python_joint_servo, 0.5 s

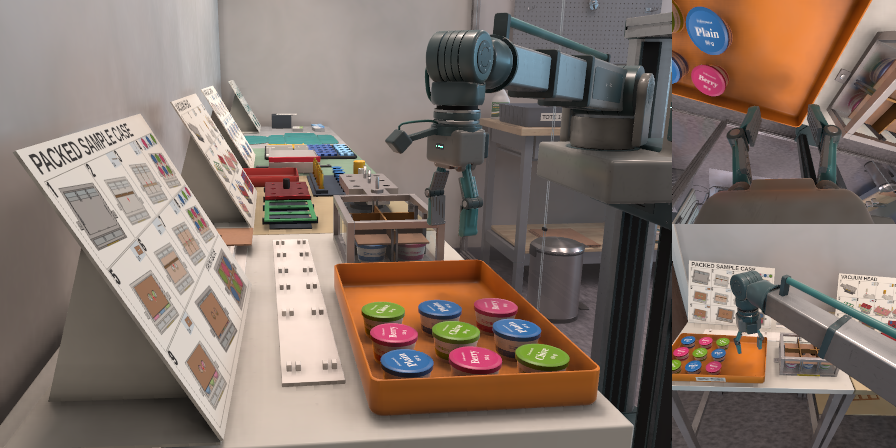R joints -47 95 154 153 0 -95 25, 574 557 115, 0 0 -100, 36 -93 0, 60. Torso joints 650. Camera 832 1409 328, -11 -97 -24, -99 11 0
arm.servo_j([-0.817, 1.653, 0.154, 0.153, -0.003, -1.655, 0.445])
arm.gripper.move(0.060)
torso.move(0.650)

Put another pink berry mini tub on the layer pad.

arm.servo_j([-0.933, 1.597, 0.192, 0.191, 0.003, -1.597, 0.324])
